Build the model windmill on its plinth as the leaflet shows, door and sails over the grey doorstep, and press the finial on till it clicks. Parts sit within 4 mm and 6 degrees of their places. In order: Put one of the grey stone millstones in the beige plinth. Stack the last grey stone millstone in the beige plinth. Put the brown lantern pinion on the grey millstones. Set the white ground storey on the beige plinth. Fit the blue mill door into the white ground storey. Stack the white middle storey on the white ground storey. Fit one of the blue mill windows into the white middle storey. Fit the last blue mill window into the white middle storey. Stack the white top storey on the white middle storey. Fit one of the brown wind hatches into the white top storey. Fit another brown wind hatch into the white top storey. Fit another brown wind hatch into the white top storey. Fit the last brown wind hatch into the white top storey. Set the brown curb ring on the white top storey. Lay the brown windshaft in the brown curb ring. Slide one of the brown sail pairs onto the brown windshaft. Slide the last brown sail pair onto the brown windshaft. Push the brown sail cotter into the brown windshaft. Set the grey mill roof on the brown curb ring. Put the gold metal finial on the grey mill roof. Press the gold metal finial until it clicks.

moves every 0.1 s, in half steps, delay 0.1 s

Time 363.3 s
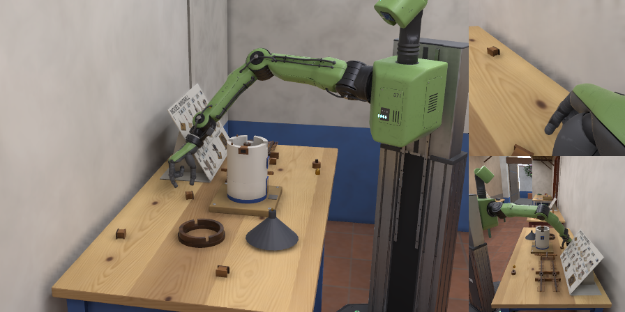C519 R455697741513593466404503471024t515520624i515574625m507543574r490540566e522605786

hold
hold
R504504495
R512508487502502501500
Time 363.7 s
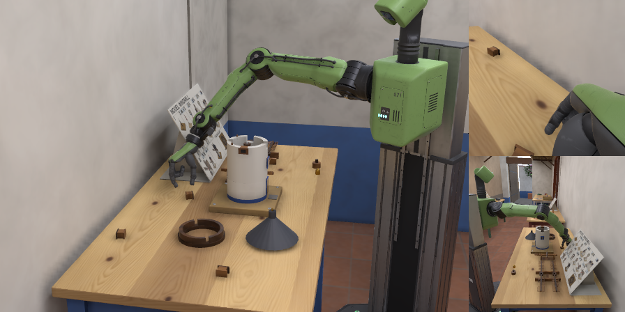C519 R455697741513593466404503471024t515520624i515575625m507543574r490540566e522604786

R519514476503504503500
R523518469505506504500
R520522474507508504500
R512520489510508507500
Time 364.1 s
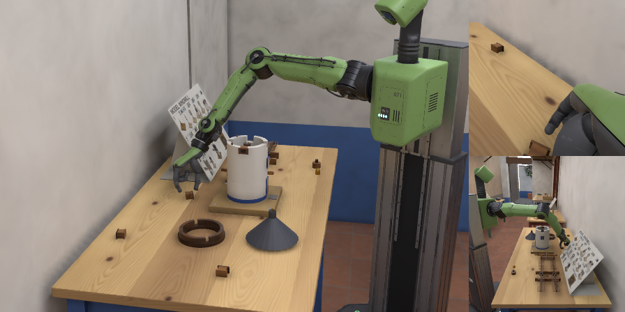C519 R459701736510594468403502474024t515520624i515574625m507543574r490540566e522604785

R507516498511508505500
R504510499508506502500
R501504498506504502500
hold
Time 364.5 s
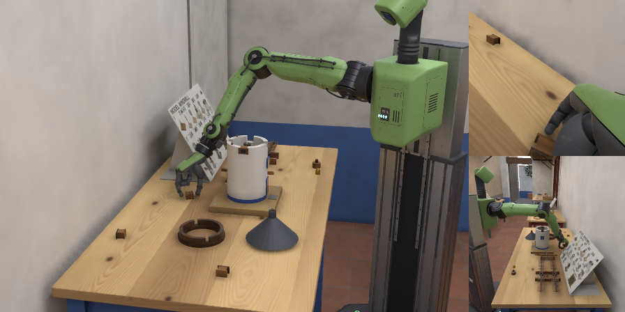C519 R460704735506596474402500479024t515520624i515574625m507543574r490540566e520603782

R502500501
hold
hold
hold
Rt500505500i500496500
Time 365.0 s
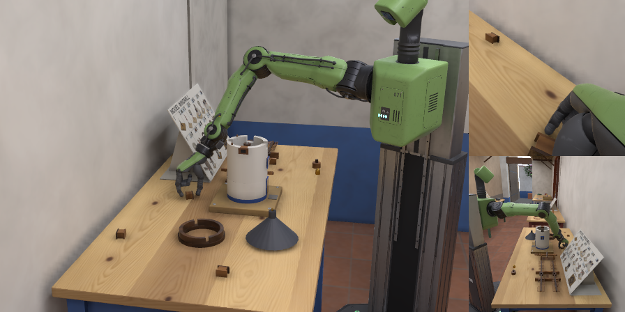C519 R460704735505597475402500480024t515520624i515574625m507543574r490540566e520602781

hold
Ri500496500
Rt500504500i500496500
Ri500496500
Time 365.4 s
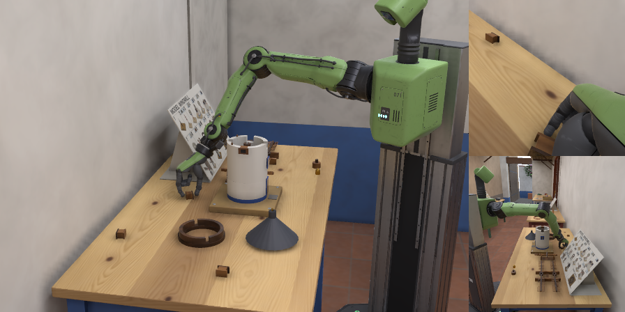C519 R460704735505597475402500480018t515524624i515571625m507543574r490540566e520602781

Rt500503500i500496500
Rt500504500i500496500
Ri500496500
Rt499504500i500496500
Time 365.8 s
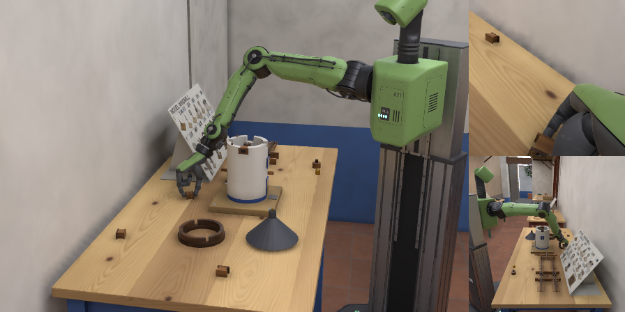C519 R460704735505597475402500480012t515528624i515566625m507543574r490540566e520602781

Rt500502499i501498499
Rt500506498i501494498m500500498r500501499
Rt501510497i502490497m500500497r500500497
Rm500500497
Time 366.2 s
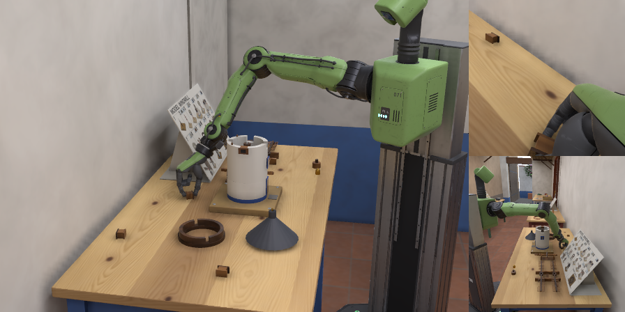C519 R460704735505597475402500479010t515529624i516565625m507543573r490540565e520602781

Rm500500497r500500497
Rt501510498m500500497r500500497
Rm500500497
Rm500500497r500500497
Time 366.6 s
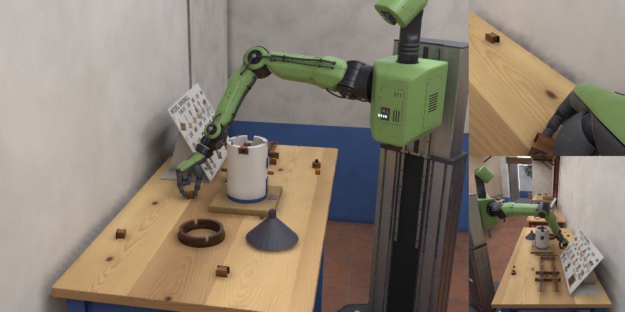C519 R460704735505597475402500479009t515529624i516565625m507543569r490540561e520602781

R500498500
R500488500i500490497m500500497r500501497e500490500
R500474500e500476500
R502466501e500466500
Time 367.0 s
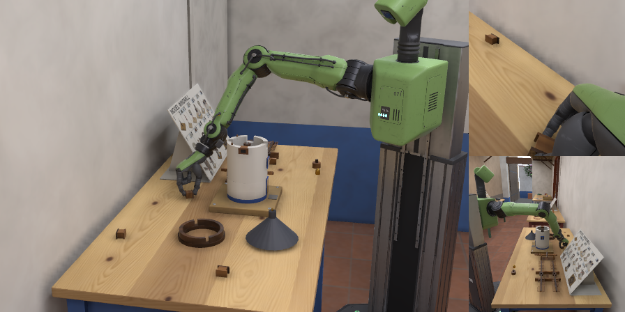C519 R460702735505597475402500480009t515530624i515565625m507544566r490541558e520602781

R502470501m500501498r500501499e500472500
hold
hold
Rm500501499r500501499
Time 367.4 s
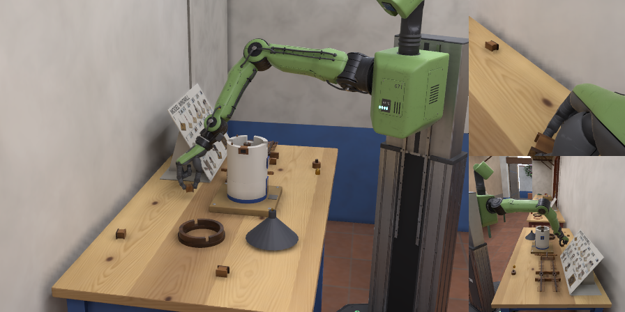C519 R460698735505597475402500479010t515529624i515565625m507544563r490542557e520596781

hold
hold
R491484489500492500500
R481468480498484499500
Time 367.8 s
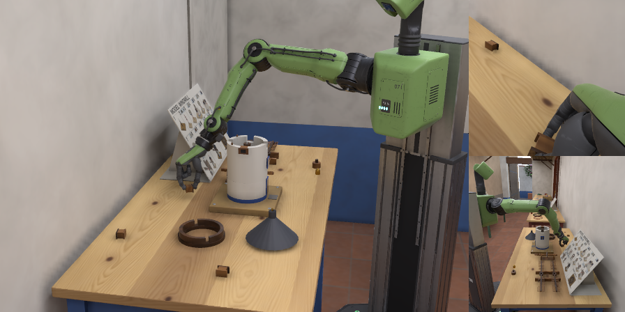C519 R460698735506597475402500479010t515529624i515565625m507545563r490543556e520596781

R470450473498476499500
R466436467500468500500
R466424465499464502500
R472418467499462502500
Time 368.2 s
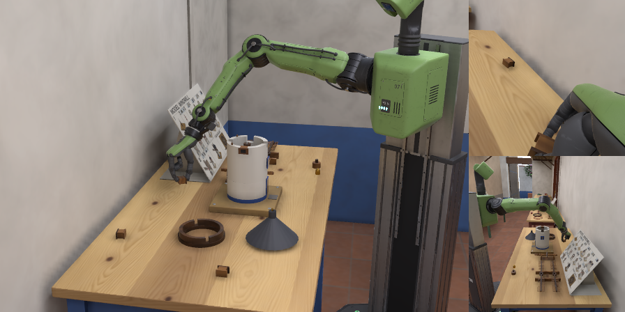C519 R454686729511596476408500460010t515529624i515565625m507545563r490543556e518592777

R475412470499462502500
R481408472502464501500
R486408475502464501500
R492404477503462503500
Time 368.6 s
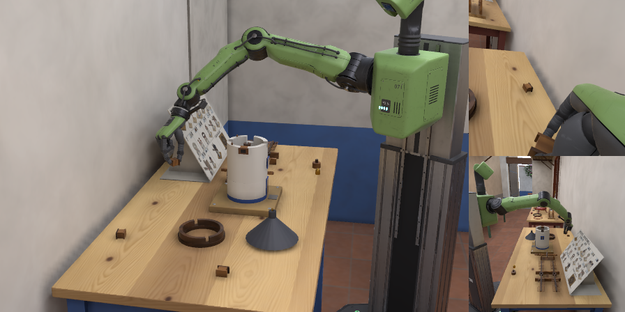C519 R449667722516597480423499436010t515529624i515565625m507545563r490543556e517585771

R497402480503462503500
R502402484503464503500
R506408487504466501500
R509418490504470501500
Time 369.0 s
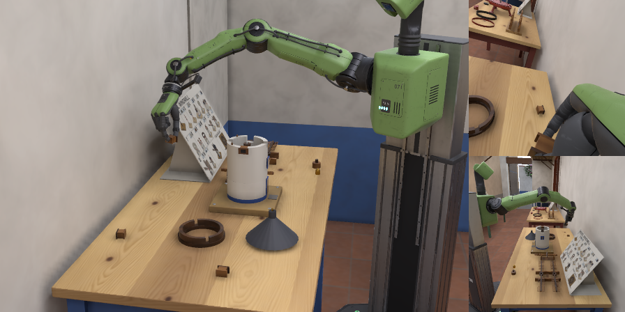C519 R449646719518598487444499417010t515529624i515565625m507545563r490543556e517577765

R510438493504478501500
R508458494502486501500
R505480497500492500500
hold
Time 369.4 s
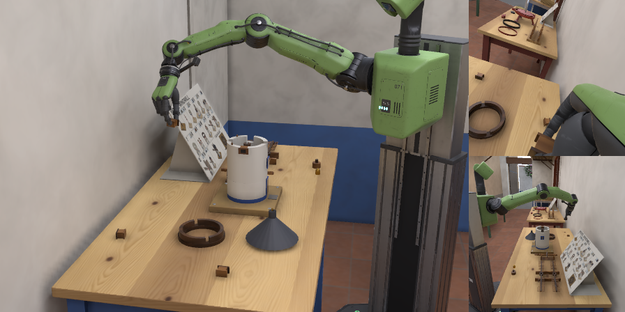C519 R450634718518598492456501410010t515529624i515565625m507545563r490543556e518573761

hold
R500500500
hold
R500500500500500500500 B495500502
B485500507
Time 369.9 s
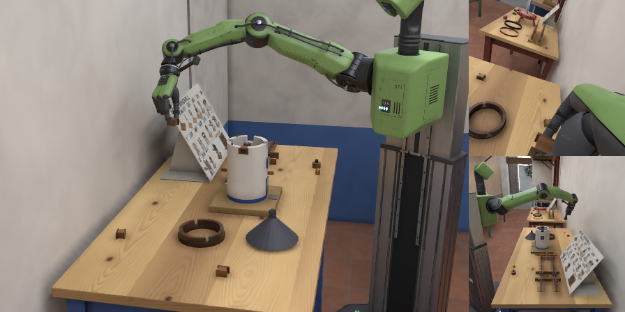C519 R451634718518598492457501410010t515529624i515565625m507545563r490543556e518572761

B474500512
B464499517
B455499521
R503498499 B447499523
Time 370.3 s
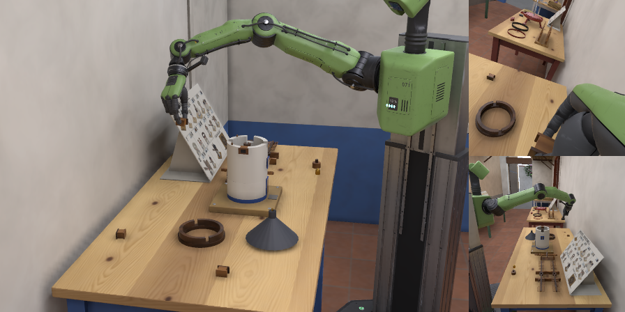C519 R459634719519598493461501408010t515529624i515565625m507545563r490543556e524572765

B441499526
R502498501 B436498530
B433498531
B432498530
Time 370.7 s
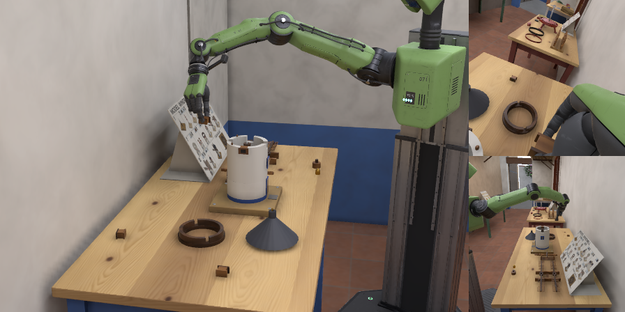C519 R477634724519598494468501405010t515529624i515565625m507545563r490543556e537572774

B433498529
B435498529
B440498527
B446499524
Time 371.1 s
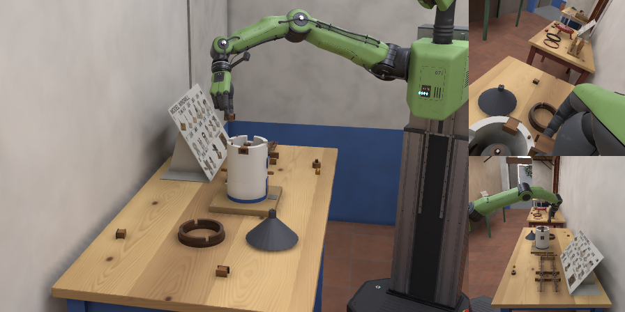C519 R497634731519598496477501403010t515529624i515565625m507545563r490543556e552572787

B453499520
B462499517
R497500501 B472499513
B482500507
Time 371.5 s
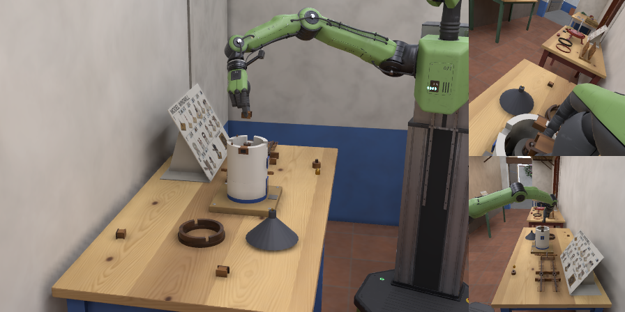C519 R509634737520598497483500402010t515529624i515565625m507545563r490543556e562572796

R498502496
hold
hold
hold
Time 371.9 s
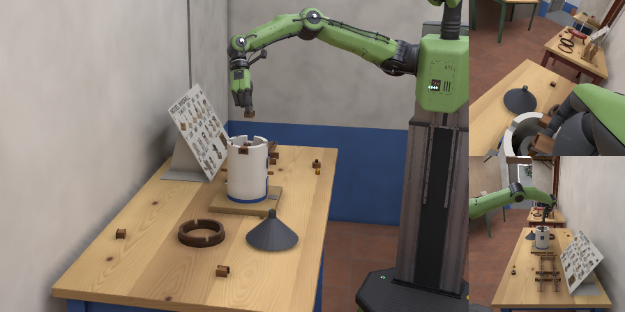C519 R511634739520598497483501401010t515529624i515565625m507545563r490543556e564572799

hold
hold
hold
hold
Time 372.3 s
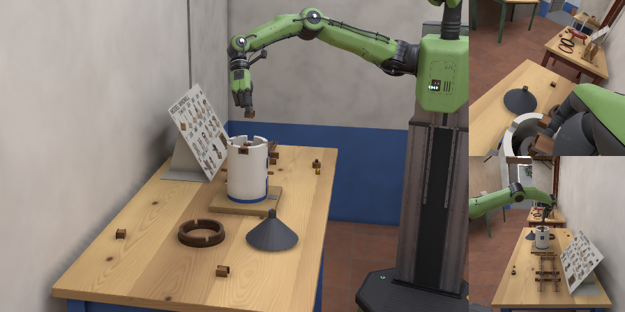C519 R511634739520598497483501401010t515529624i515565625m507545563r490543556e564572799

R500518500
R502536504
R504552505501502503500e495518508
R504558505
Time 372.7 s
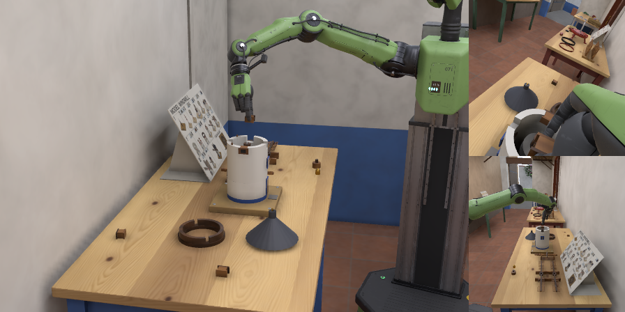C519 R511639739519598497483501401010t515529624i515565625m507545563r490543556e563574799

R504550505501502503500t502510497i502491498
R505538503
R502516501e498506503
R500504500e499496502
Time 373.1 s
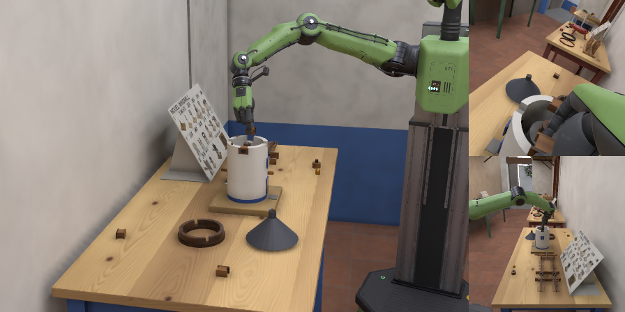C519 R512649740518598498482501402010t516530624i516565625m507545563r490543556e562577801

Re500492500
R502500501500500500500
hold
hold
hold
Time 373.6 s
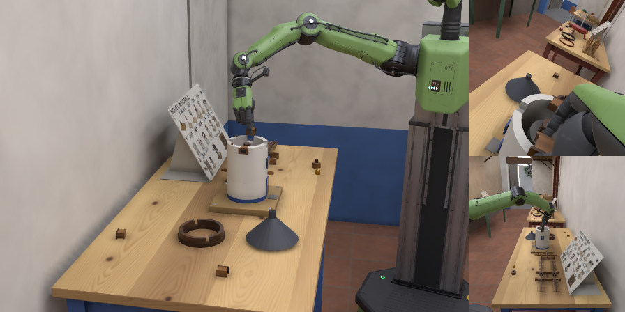C519 R512649740518598498482501402010t516530624i516565625m507545563r490543556e562577801

R500498500
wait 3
R501504503496500502500
R501506503495500504500
R501504503496500502500
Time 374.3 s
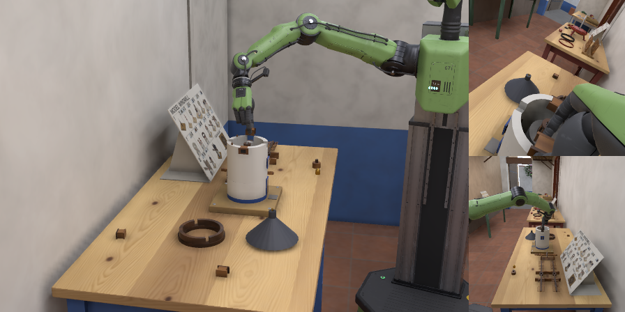C519 R512649740517598496482499402010t516530624i516565625m507545563r490543556e562577802

hold
R500502500
R501506498
hold
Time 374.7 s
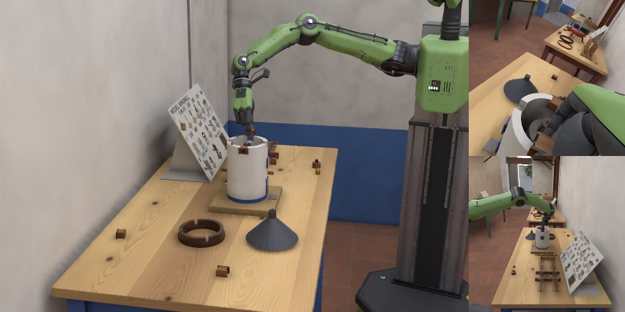C519 R512650740516599495482498402010t516530624i516565625m507545563r490543556e562578803

R502502501
R503500499
hold
R503500499
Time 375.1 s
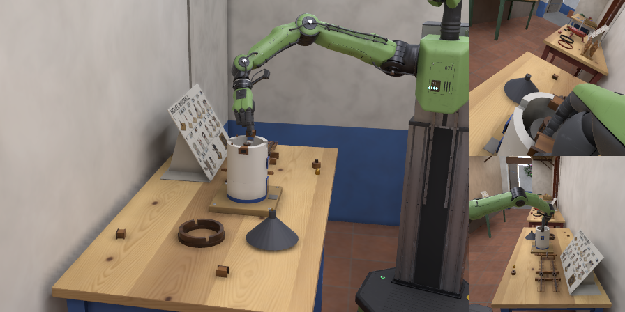C519 R512651740516599495482498402010t516530624i516565625m507545563r490543556e562578803

R503502499
R500504500
R500506500
R500506500501500503500
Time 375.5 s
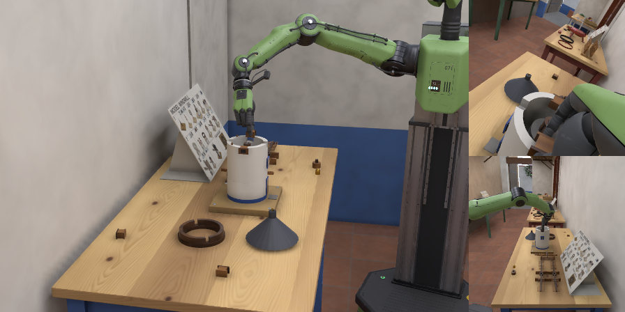C519 R512651740516599495482498402010t516530624i516565625m507545563r490543556e562578804

R498504499
R497504501501500503500
R499504502
R500504500
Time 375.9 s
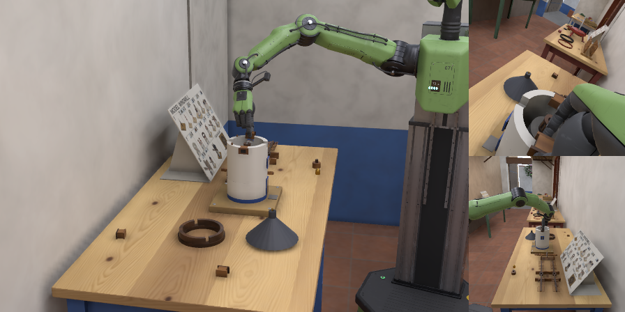C519 R512652740515599495482498402010t516530624i516565625m507545563r490543556e562578803

R500502500
hold
hold
R500502500
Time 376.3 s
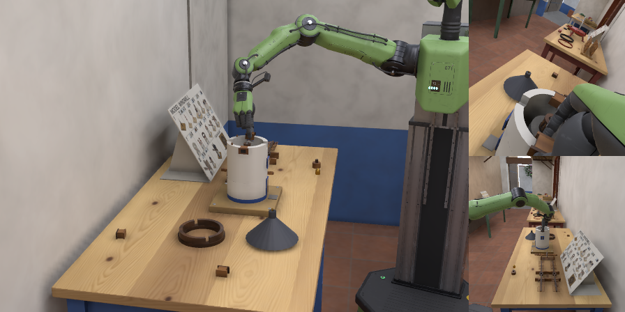C519 R512653740514599495482498402010t517530624i516565625m507545563r490543556e562578804

R500512500e500510500
R500520500e500518500
R500516500t500509498i501489497e500516500
hold
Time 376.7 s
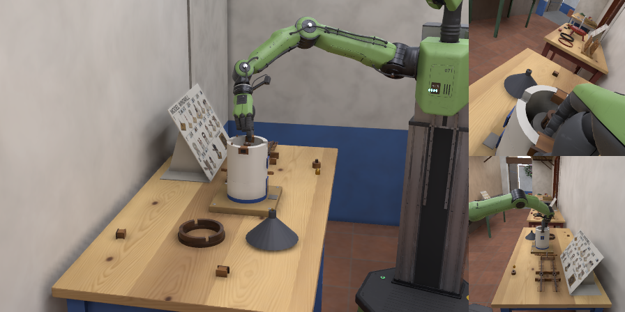C519 R512656741514599495482498402010t516530624i516565625m507545563r490543556e562581804

R501500498
hold
hold
Rt500508498i501492498
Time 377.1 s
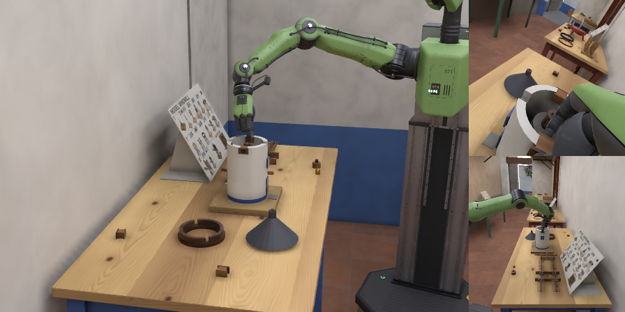C519 R512656740514599495482498402010t516530624i515565625m507545563r490543556e562581804

Rt500503499i500497499
Rt500499500i500501500
Rt500498500i500502500
Rt500497500i500503500
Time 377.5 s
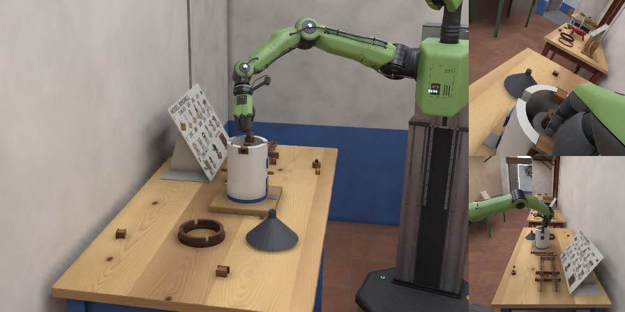C519 R512656740514599495482498402012t516528624i515566625m507545563r490543556e562581803

Rt500496500i500504500
R500500500t500493500i500506500m500499505r500499504
Rm500499506r500499505
Rt499496500m500500506r500499506
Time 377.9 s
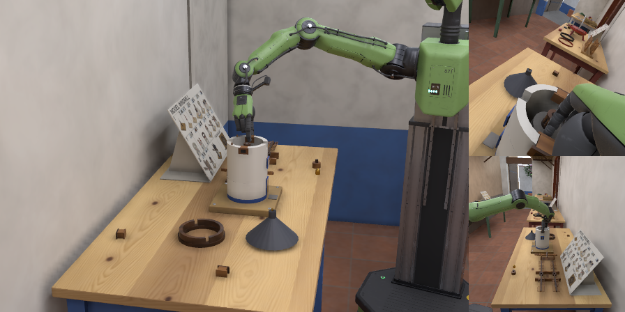C519 R512656740514599495482498402020t516523624i515572625m507544565r490542558e562581804

Rm499500506r500499505
Rm499499505r500499505
Rm500499504
Rm500500502
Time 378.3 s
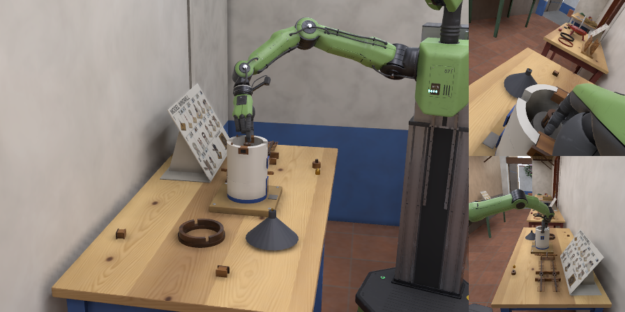C519 R511656740514599495482498402023t515520624i515573625m506544572r490541565e562581804

hold
Rm500500501
R500496500
R500490500
R498480499499498497500
R498470499
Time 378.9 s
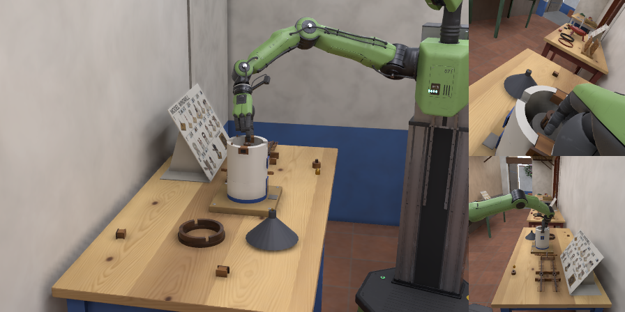C519 R511655740515599495482498402023t515520624i515573625m506543574r490541566e562581804

R499468497499498497500
R498472499499498497500
R500482500
hold
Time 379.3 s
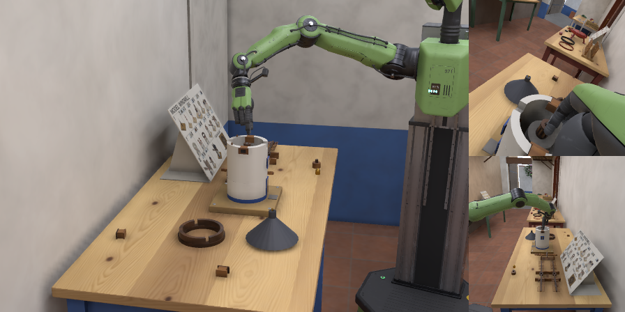C519 R511648740517598495484498401023t515520624i515573625m506543574r490541566e562579803

hold
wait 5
R501504498
R501510498e500510500
R500516500e499518502
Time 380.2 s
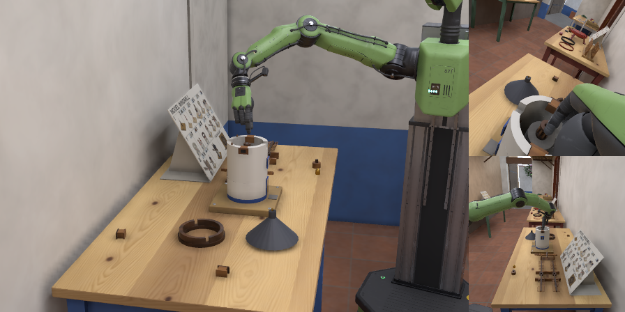C519 R511649740517598495484498401023t515520624i515573625m506543574r490541566e562579803

R500512500
hold
hold
hold
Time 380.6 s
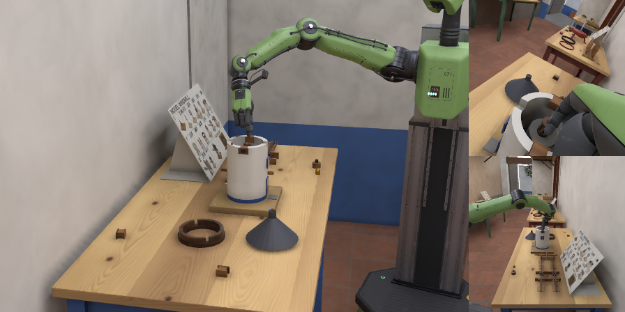C519 R511651740517598495484498401023t515520624i515573625m506543574r490541566e562582803

hold
R500498500t500499500i500501500
R498482499
R498464499498498499500
R499446497499498497500
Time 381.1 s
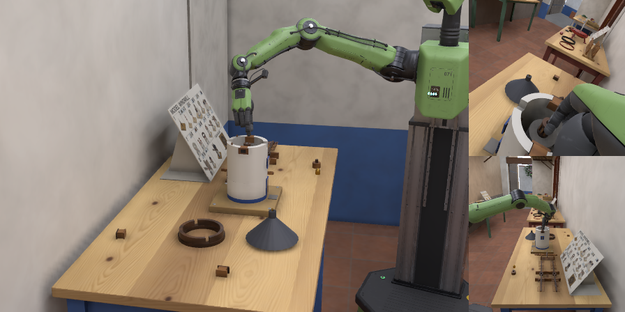C519 R511649740517598495484498401024t515520624i515574625m506543574r490541566e562581802

R499438497499498497500
R501446498499498497500
R502464501499498497500
R502482501
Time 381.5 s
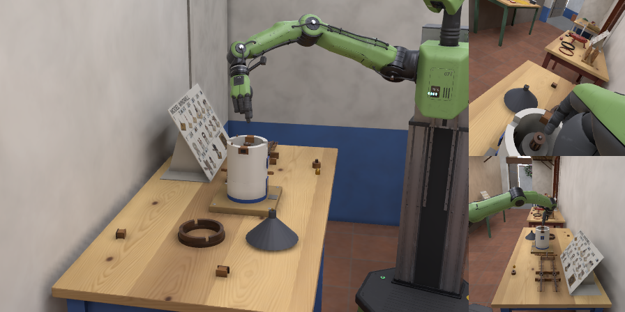C519 R511638740519598494485497401024t515520624i515574625m506543574r490541566e564578801

hold
R500500500
hold
hold
B504500500
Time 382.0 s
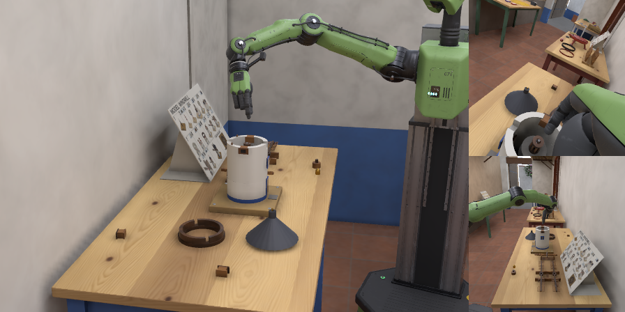C519 R511635740520598494486497401024t515520624i515574625m506543574r490541566e564577801

B510500501
B518500502
B525500503
B533500503
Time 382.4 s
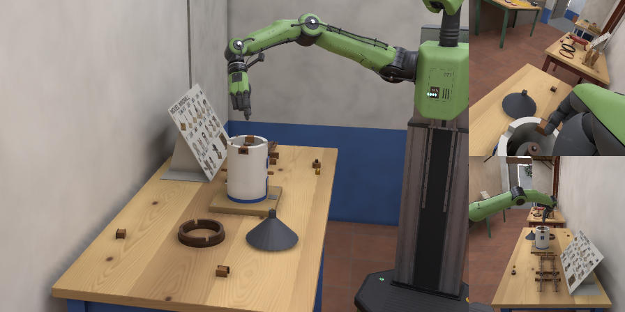C519 R509635734520598494486497401024t515520624i515574625m506543574r490541566e562577797

B539500504
B545500505
B550500506
B556500507
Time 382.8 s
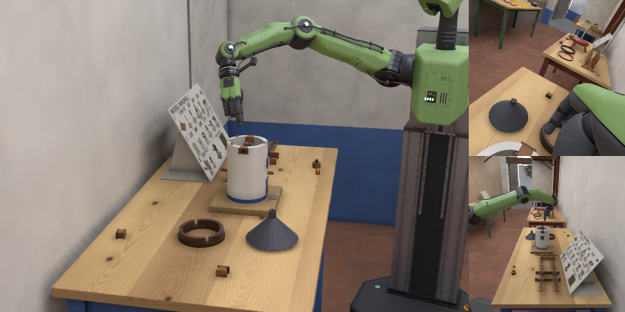C519 R502635716520598495488497401024t515520624i515574625m506543574r490541566e555577780

B561500508
B565500509
B568501510
B570501511
